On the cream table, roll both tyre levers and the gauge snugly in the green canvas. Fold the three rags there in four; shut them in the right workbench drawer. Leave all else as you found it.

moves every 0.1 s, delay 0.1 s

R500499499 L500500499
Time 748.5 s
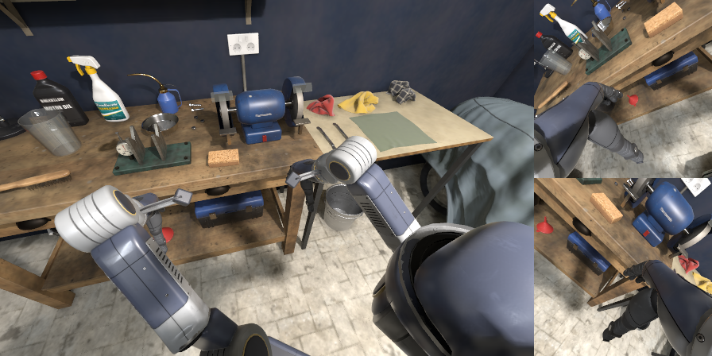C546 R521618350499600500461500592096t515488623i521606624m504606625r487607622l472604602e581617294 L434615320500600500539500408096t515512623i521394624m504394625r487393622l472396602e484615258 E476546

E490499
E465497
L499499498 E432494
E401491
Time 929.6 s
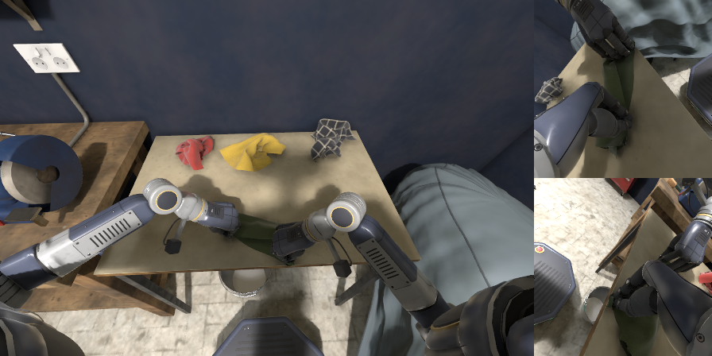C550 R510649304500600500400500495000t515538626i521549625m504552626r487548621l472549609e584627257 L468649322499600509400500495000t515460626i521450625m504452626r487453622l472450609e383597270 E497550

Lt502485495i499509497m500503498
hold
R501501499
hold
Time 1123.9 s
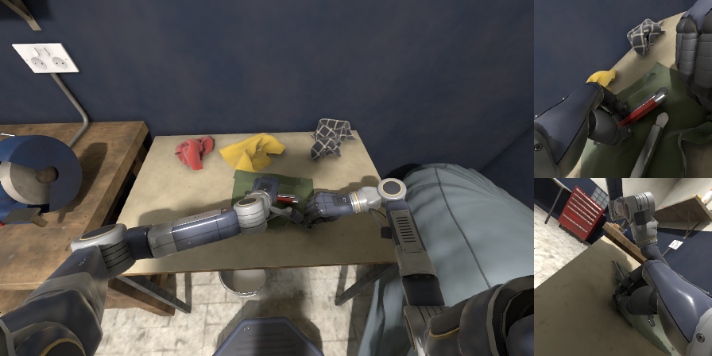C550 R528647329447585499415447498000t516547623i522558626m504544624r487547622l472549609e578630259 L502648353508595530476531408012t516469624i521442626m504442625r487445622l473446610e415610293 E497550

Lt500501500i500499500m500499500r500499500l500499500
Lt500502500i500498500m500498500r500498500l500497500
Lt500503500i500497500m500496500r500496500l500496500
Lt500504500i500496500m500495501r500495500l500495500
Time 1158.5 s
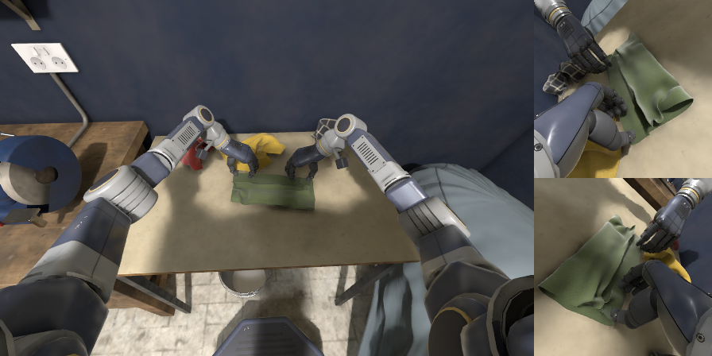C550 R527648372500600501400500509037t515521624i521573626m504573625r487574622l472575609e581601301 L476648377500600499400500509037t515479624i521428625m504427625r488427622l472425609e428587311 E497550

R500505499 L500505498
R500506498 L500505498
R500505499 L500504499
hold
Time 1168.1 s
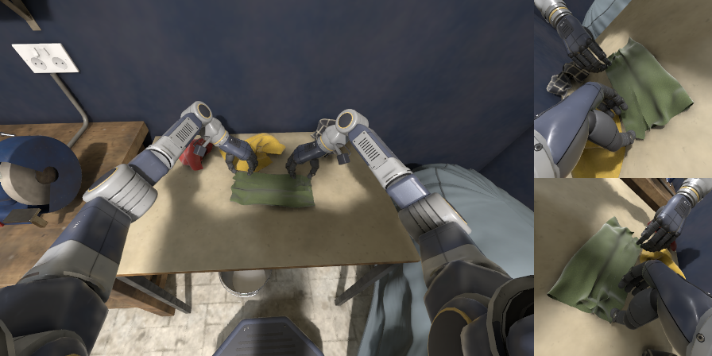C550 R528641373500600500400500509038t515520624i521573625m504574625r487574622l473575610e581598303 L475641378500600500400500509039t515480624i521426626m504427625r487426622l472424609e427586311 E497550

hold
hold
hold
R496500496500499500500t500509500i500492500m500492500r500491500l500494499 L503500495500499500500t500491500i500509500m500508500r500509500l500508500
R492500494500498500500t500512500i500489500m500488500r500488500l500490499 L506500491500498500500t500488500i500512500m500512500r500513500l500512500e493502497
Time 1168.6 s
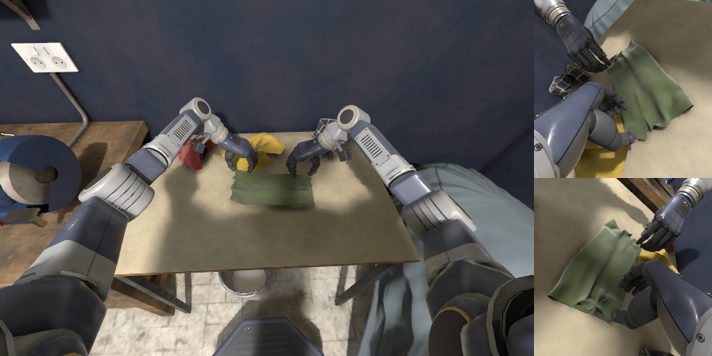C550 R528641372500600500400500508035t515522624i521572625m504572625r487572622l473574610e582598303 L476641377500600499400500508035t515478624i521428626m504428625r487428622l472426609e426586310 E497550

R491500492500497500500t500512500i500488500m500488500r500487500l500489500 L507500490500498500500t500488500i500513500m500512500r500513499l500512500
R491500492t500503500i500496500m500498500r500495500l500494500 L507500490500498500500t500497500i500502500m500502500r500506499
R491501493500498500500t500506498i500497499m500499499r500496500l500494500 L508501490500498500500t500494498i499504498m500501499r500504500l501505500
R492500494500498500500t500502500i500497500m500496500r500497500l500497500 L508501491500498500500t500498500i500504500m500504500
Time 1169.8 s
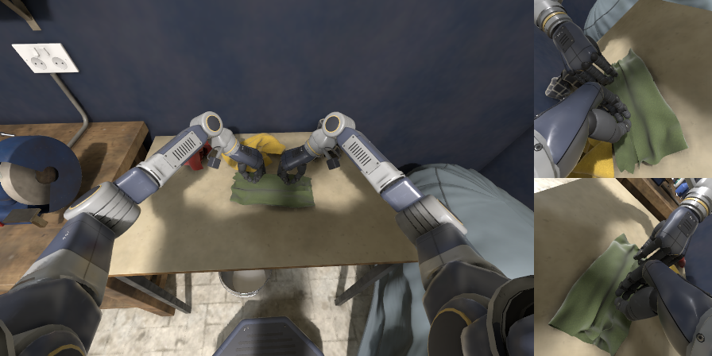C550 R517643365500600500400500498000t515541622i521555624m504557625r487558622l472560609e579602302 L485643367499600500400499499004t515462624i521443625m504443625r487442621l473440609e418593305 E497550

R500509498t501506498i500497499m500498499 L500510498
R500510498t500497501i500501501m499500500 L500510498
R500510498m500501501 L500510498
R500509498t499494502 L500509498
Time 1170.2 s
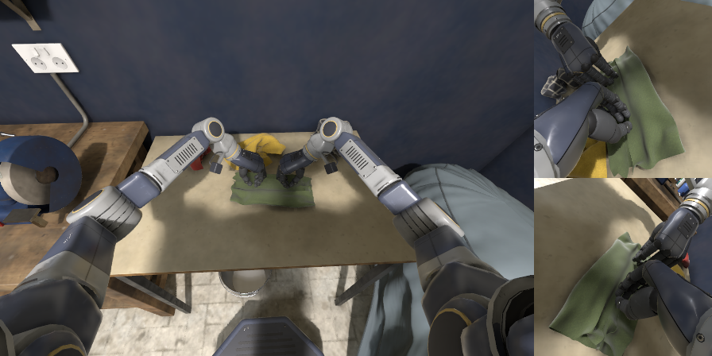C550 R517647364500600500400500498001t515540623i521556625m504556625r487558622l472560609e578604301 L485647366499600500400499499006t515463624i521443625m504443625r487442621l473440609e419596304 E497550

R500505495i500501500 L500505494
R500501491 L500501489e493502496
R500500489 L500499487e491502495
R500499490 L500499487e492503495
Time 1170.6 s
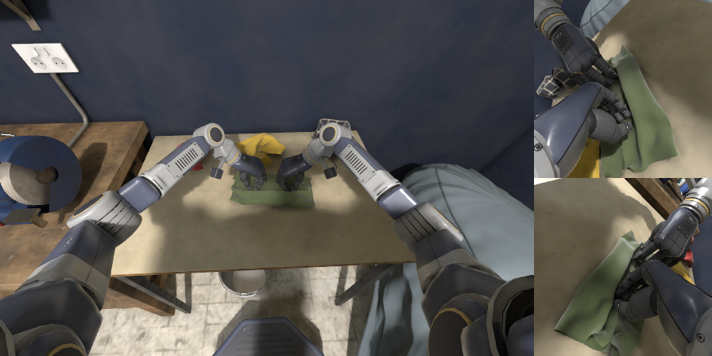C550 R517649362500600500400500498006t515536624i521557625m504557626r487558622l472560609e579606299 L485649363499600500400499499006t515463624i521443625m504443625r487442621l473440609e416597302 E497550

R500499490e505501496 L500500487
R500500490 L500500487
R500500489 L500499487
R500499489 L500499487i500499501
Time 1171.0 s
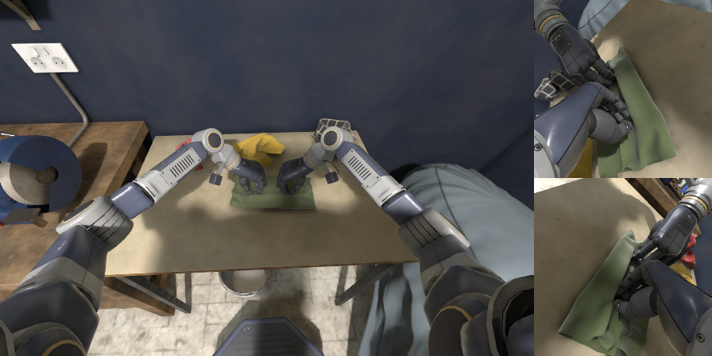C550 R517649358500600500400500498006t515536624i521557625m504557626r487558622l472560609e582607296 L485649358499600500400499499006t515463624i521443625m504443625r487442621l473440609e413599299 E497550

R500499490 L500499488
R499500490 L500500488
R499500489 L500500487
R500500489 L499500487
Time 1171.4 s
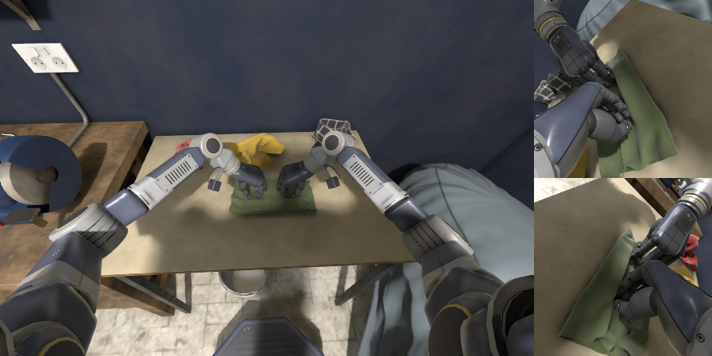C550 R517649354500600500400500498006t515536624i521557625m504557626r487558622l472560609e583609293 L485649353500600500400500499006t515463624i521443626m504443625r487442621l473440609e410601297 E497550

R500499490 L500500487
R500499491 L500499488
R500500494i500501500 L500499492
hold
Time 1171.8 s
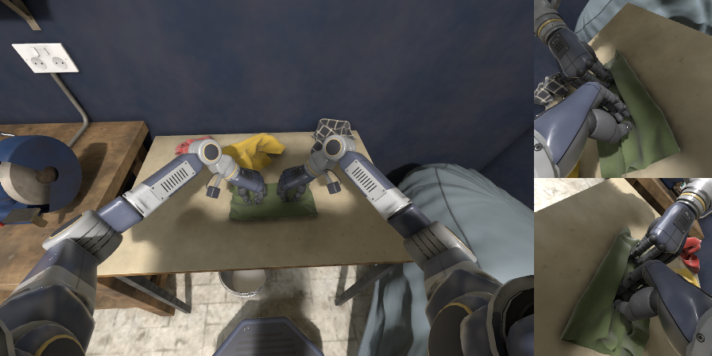C550 R517649350500600500400500498006t515536624i521557625m504557626r487558622l472560609e584611291 L485649348500600500400500499006t515463624i521443626m504443625r487442621l473440609e408602294 E497550

hold
R500499499
Li500500499
Rt500499500i500501501m500501500r500501500l500501500 Lt500501500i501499499m500499500r500499500l500499500
R500494499t500496500i500505501m500504500r500504500l500504500 L499494500t500504500i501495499m500496500r500496500l500496500
R501486500i500505500 L499486501i500494500
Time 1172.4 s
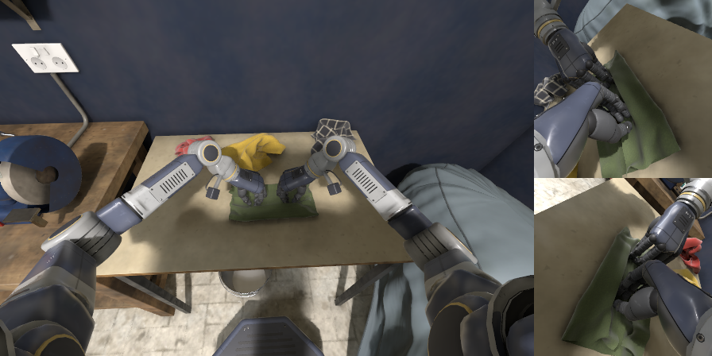C550 R517648350500600500400500498008t515535624i521559626m504558626r487559622l472561609e584610291 L485648348499600500400499499008t515464624i522442625m504442625r487441621l473439609e408602295 E497550

R501480501i500505500 L499480502e498489506
R501478502i500501500 L499479502i499499501e497487507
R502484501500504500500i500499500 L498485502500495500500i500501500
R503493501500511500500e506501495 L496493501500488500500i500502500
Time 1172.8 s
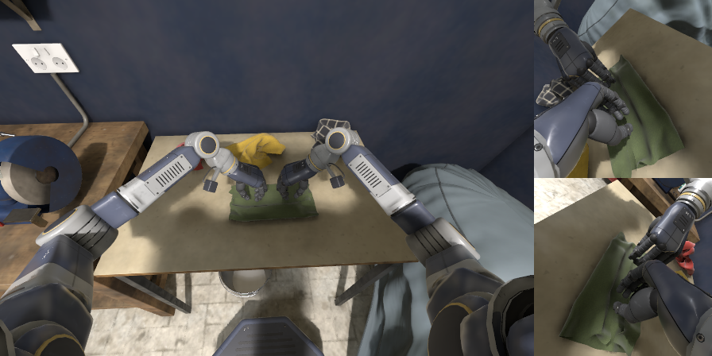C550 R517641351500600500400500499014t515533624i521563626m504561626r487562622l472564609e585607293 L485641350499600500400499498014t515467624i521437625m504439625r487438621l472436609e406598296 E497550

R504498501501516500500e507505490 L495498500500484499500
R504500500501517500500e506507488 L496499500500482499500
R505500499500517500500 L496499501500482500500
R505499500500517500500 L495500501500483500500
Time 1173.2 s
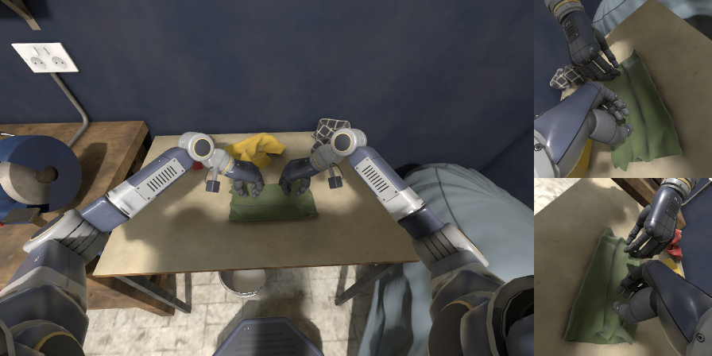C550 R520640352500600500403500525014t515532624i521562626m504561626r487562622l472564609e588610288 L483640351500600500404500470014t515467624i521439625m504439625r487438621l472436609e402600292 E497550

R504500501500517500500 L495500501500483500500
R504500501500517500500 L495500501500482500500
R505500500500516500500 L495500500500482500500
R505499500501516500500 L496499500501483500500
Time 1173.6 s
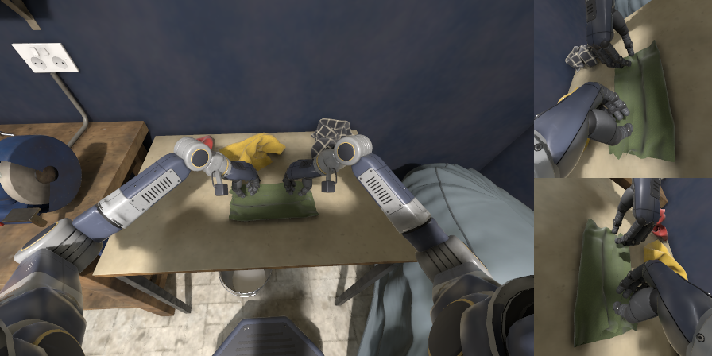C550 R522640352500600500413500549014t515532624i521562626m504561626r487562622l472564609e588614283 L481640351500600499416500446014t515467624i521439625m504439625r487438621l472436609e400602289 E497550

R504499500501517500500 L496499501501483500500e498501496
R504499501500517500500 L495499501500482500500
R505500501500516500500 L495499501500482500500
R505500500500516499500e499504495 L496500501500483500500
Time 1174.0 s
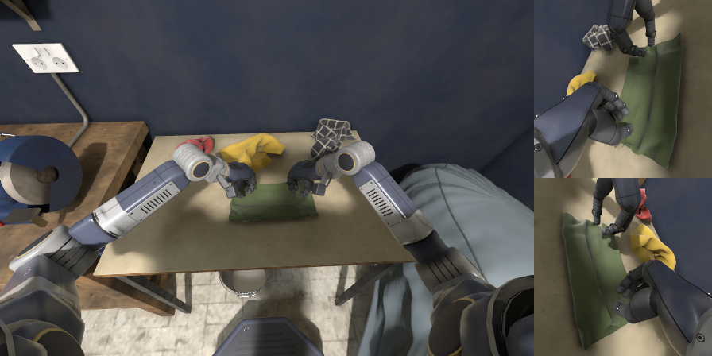C550 R523640353500600500426500567014t515532624i521562626m504561626r487562622l472564609e587617279 L479640352500600500431500428014t515467624i521439625m504439625r487438621l472436609e399604286 E497550

R505499500500517499500e499504496 L496500501500483501500
R505499500500517500500e497505496 L496500500500482501500
R504500500500517500500 L495499500500482500500
R504500501501517500500 L495499501500483500500
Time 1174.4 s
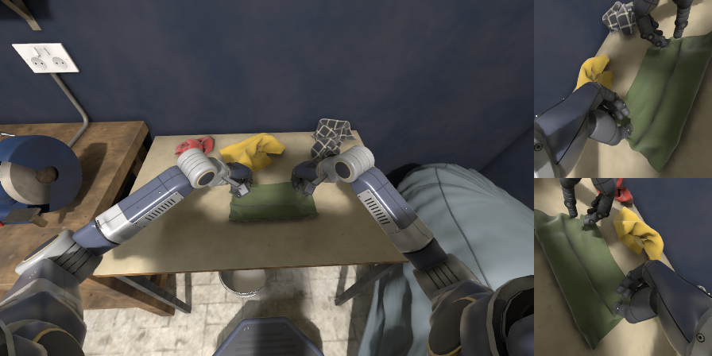C550 R526640353500600500445500584014t515532624i521562626m504561626r487562622l472564609e586619277 L477640353500600500452500412014t515467624i521439625m504439625r487438621l472436609e401606286 E497550

R504499501501516499500 L496500501500483500500
R505499500500516499500 L496500501500483500500
R505499500500517500500 L495499501500483500500e507502504
R504500500500517500500 L495499500500482500500e507501505
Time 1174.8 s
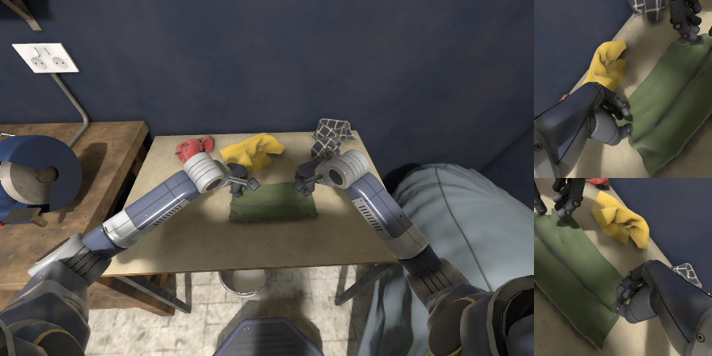C550 R528640354500600500472500596014t515532624i521562626m504561626r487562622l472564609e583622276 L475640354501600500480500402014t515467624i521439625m504439625r487438621l472436609e404609286 E497550

R504500500500516500500 L495500500500482501500
R504499501500516499500 L496500500500483501500
R503499500500512499500 L497499501500488500500
R502500500501506500500 L499499500500494500500
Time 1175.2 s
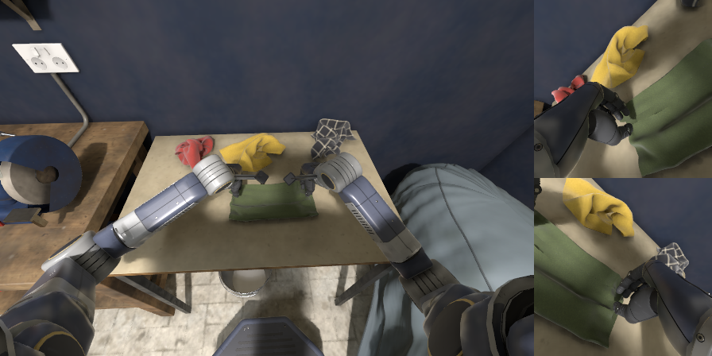C550 R530640355500600500494500600014t515532624i521562626m504561626r487562622l472564609e580623277 L473640355500600500504500400014t515467624i521439625m504439625r487438621l472436609e408610288 E497550

hold
hold
Rt500499500m500501500 L500500499t500502500i500498500m500499500r500498500l500499500
R497503501t500497500i500502500m500503500r500503500l500502500 L500504500501501500500t500503500i500497500m500497500r500497500l500497500
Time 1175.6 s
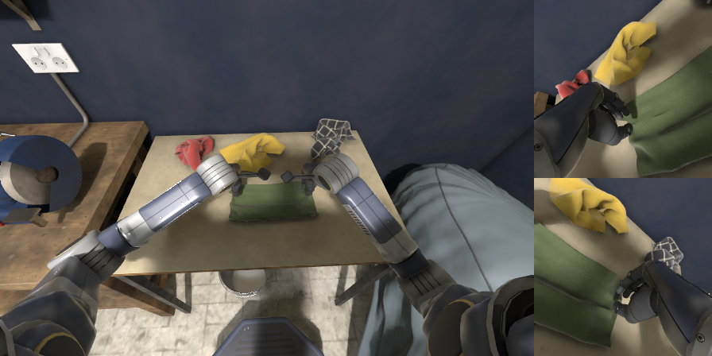C550 R530640355500600501495499600014t515532624i521562626m504561626r487562622l472564609e580623277 L473640355500600500506500400014t515467624i521439625m504439625r487438621l472436609e409610288 E497550

R494506503 L500507500
R493508504501499500500 L500508500
R493508505 L501508500501500500500
R493508505 L501508500502501501500
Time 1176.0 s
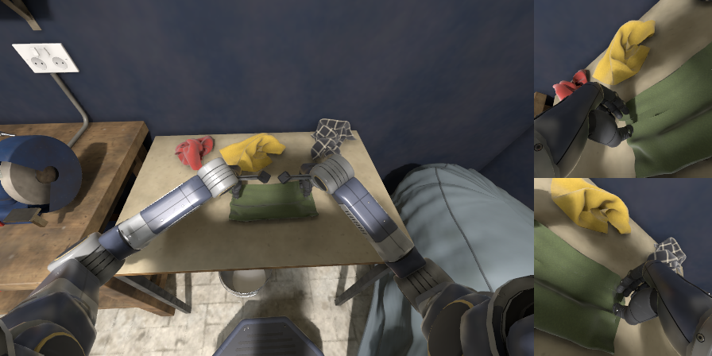C550 R528643357500600501495499600019t515530624i521563626m504564626r487565622l472566609e579623277 L473643355500600501505501400019t515470624i521436625m504436625r487435621l472433609e409611287 E497550

R493507504501500500500 L501507500
R496506502e500499501 L500506500501500500500
R499506500e502500500 L500506500
R501506499e501501498 L500506499
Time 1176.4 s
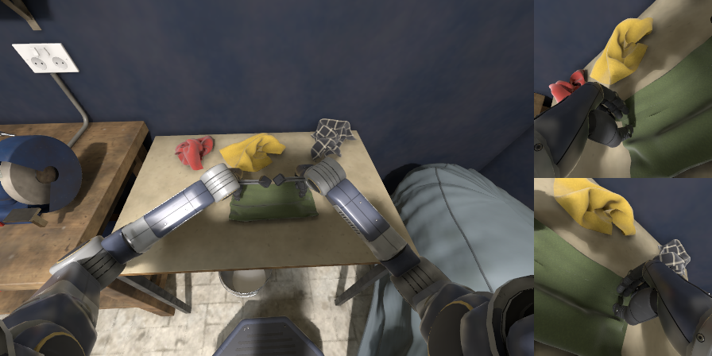C550 R525647358500600502494498600019t515530624i521564626m504564626r487565622l472566609e578623278 L473647356499600503504503400019t515470624i521436625m504436625r487435621l472433609e409613286 E497550

R500506499 L500505499
R500505499 L499505499
R500505499 L499505499
L500503499
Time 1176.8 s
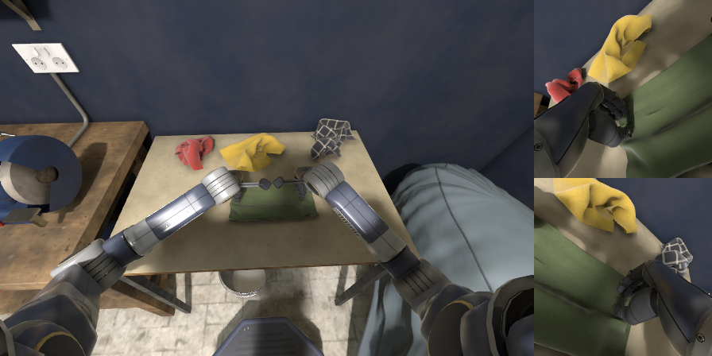C550 R525649359500600502494498600019t515530624i521564626m504564626r487565622l472566609e578624277 L473649356499600503504503400019t515470624i521436625m504436625r487435621l472433609e409614285 E497550

hold
hold
Rt501496501i500504500m500504500r500503500l500504500 Lt500506500i500495500m500495500r500495500l500495500
R500501501t501486500i500512500m500514499r500510500l500512500 L500501501t500516500i500487500m500487500r500489500l500488500
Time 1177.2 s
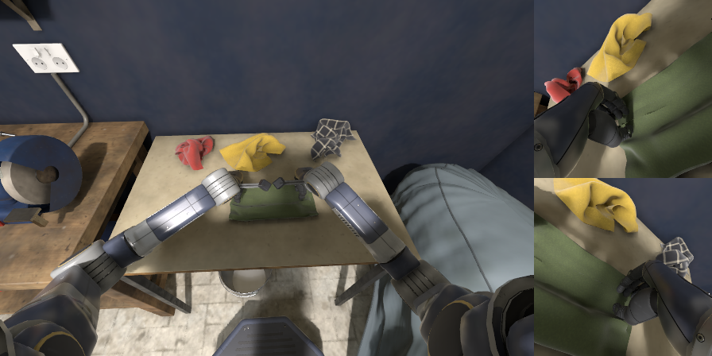C550 R525649359500600502494498600020t515529624i521564626m504565626r487565622l472567609e578624277 L473650356499600503505503400021t515470624i521435625m504435625r487434621l472432609e409614285 E497550

R500500502t501474499i500520500m500518499r501514500l499520500 L500501502t500527499i500479500m500484500r500482500l499480500
R499500502t501464498i500525500m500520501r500520500l500521499 L500501502t501537498i500475500m500480501r500477500l500480499
R499500502t501458494i500526499m500526500r500526500l500520496 L500502501t501543494i500474500m500477501r500477501l501481495
R500501502t502464492i500520499m500526500r500518500l501514495 L500502501t502534493m500475499r500480500l501487495
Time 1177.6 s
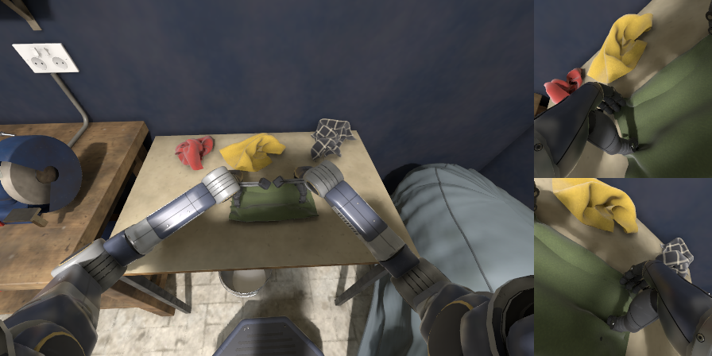C550 R525649360500600502494498600090t516488622i521596626m504592626r487593623l472594607e578624278 L473650357499600503504503400093t516514621i521402626m504410626r487406623l473406607e410613286 E497550

R500501502t504476492m500524498r500514499l500510495 L500501502t501517495i500493500m500477498r500487499l500489495
R500501503t500500501m500517498r500508499 L500501503t499494503i500498500m500483498l500496498
R500500503t498511505i500498501m500502500r500503499l500501500 L500500503t499487506l500497499
R500499502t497519507i500494501m500493501r500496500l500496502 L500500502t499487505m500502500
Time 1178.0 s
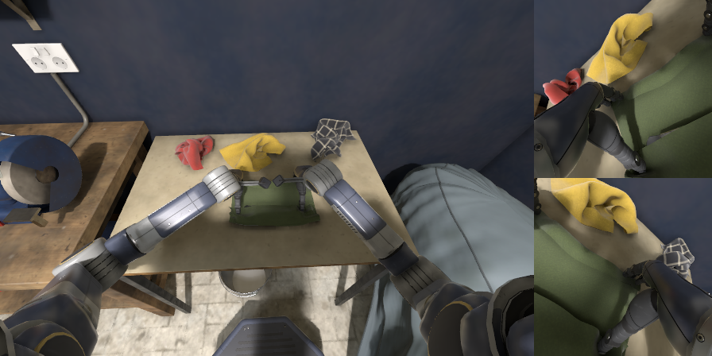C550 R525650361500600502494498600096t517478619i521603625m504611624r487602622l472601604e578623279 L473650358499600503504503400096t515517621i521398625m504389624r487397621l472399604e410613286 E497550

R500500502t498523507i500491502m500488502 L500500502t500493502m500504501r500503500
R500501503t500527506i500489502m500489501r500496500 L500501503t500485504i500505501m500509501r500505500l500503502
R500501503i500491501m500492501r500496500l501497502 L500502504t500478505i500510502m500509502r500506500l500505503
R500501503t500508502i500496500m500496500r500496500 L499502503t500484504i500507501m500506501
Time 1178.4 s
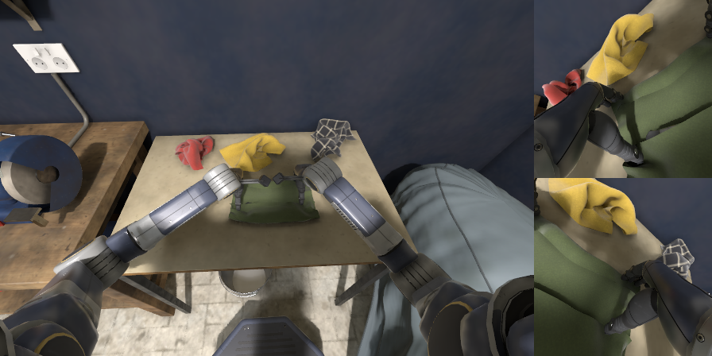C550 R525649363500600502494498600078t515502626i521591627m504597626r488596622l472597606e578623281 L473650360500600502505502400092t515508624i521405627m504398625r487401621l472400605e410613287 E497550

R500502503t500501500i500500499r500496500 L499503503t500491502i500500499r500503500
R500502503t500497500i500503499l500498501 L499503503t500498500i500494498m500499499
R500502503t500496499i500503499m500501499 L499503503t501500500i500492498m500498500
R500501503t500497499i500503499r500499500 L499502503
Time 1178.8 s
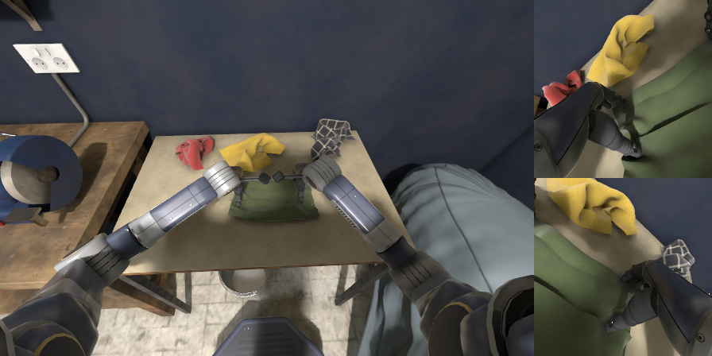C550 R525649364500600501494499600082t515497626i521592626m504596625r488593622l472594608e577622282 L473649361500600502504502400089t515507625i521408628m504399625r487404621l472403606e411612288 E497550

R500501503t500497499 L500502503t500499500
R500501503r500499500l500499500 L500501503t500499501i500494498
R500500502r500499500 L500501503
R500500502l500499500 L500501503t500499501
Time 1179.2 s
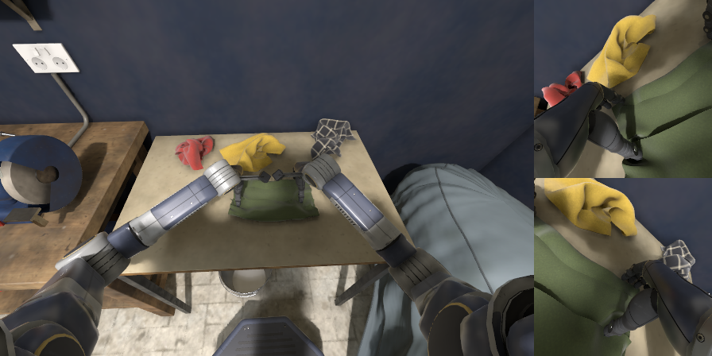C550 R525650365500600501494499600087t515493624i521594626m504597625r488592622l472592608e577621282 L473649362500600502504502400091t515508624i520407628m504398626r487404621l472403606e411612288 E497550

R500501503r500499500 L499501502
R499501503 L499502502
R499501503 L499502503
R500501503t500503501 L499502503
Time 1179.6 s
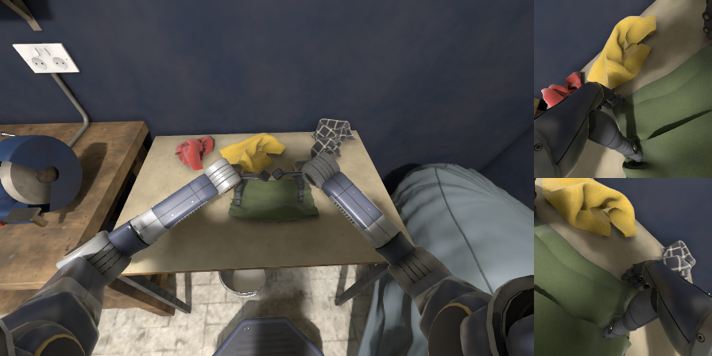C550 R525650367500600502494499600089t515492624i521594626m504597625r488591622l472592608e577621284 L473650364500600503504503400093t515510624i520407628m504398626r487404621l472403606e411611289 E497550

R500500503 L499502503
R500501503 L500502503
R500501503t500501500i500507500m500505500r500509500l500509496 L500502503t500498501
Rt500501500i500509499m500506500l500510496
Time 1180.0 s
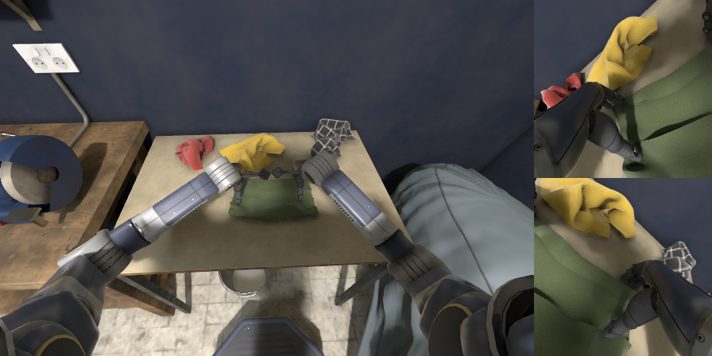C550 R525650368500600501494499600094t515490624i521598626m504599625r488595622l472597606e577620285 L473650365500600503504503400094t515511623i520407628m504398626r487404621l472403606e412611290 E497550

Rm500507500r500509500
Ri500503500r500506500 Lt500495501
Rt500503501m499503500 Lt500490503i500498499m500502500
Lt500488503i500499499
